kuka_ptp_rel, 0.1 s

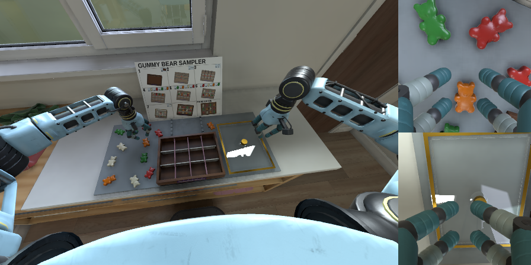R joints 59 74 -59 123 84 -95 -44, 394 -294 159, 0 0 -100, 0 100 0, 11, tips 19 -13 131, 19 14 131, -19 14 131, -19 -14 131. L joints 76 46 -91 89 -102 78 -25, 517 232 55, 3 1 -100, 35 -94 0, 27, tips 18 22 131, 19 -22 131, -19 -22 131, -19 22 131. Torso joints 705. Base. Camera 125 -9 593, 56 -6 -83, -11 -99 0

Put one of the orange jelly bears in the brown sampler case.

R: GRIP(11.0)
L: PTP_REL {A1 -0.35, A2 -0.17, A3 -0.18, A4 -0.20, A5 -0.22, A6 -0.41, A7 -0.19}
